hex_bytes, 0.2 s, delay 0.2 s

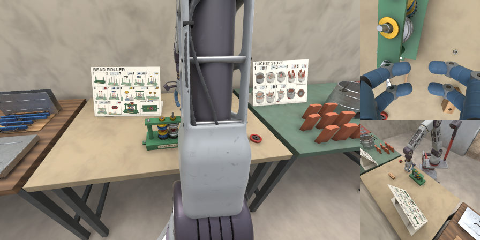R 17 374 593, 1 100 0, -37 0 93, 24, tips 18 -20 131, 18 20 131, -18 20 130, -18 -20 131. Head -56 37. Camera 530, 0 60 80, 100 0 0

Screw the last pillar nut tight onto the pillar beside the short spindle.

79090B8D87FF802414CFD800800800800800800800800800800800800800800
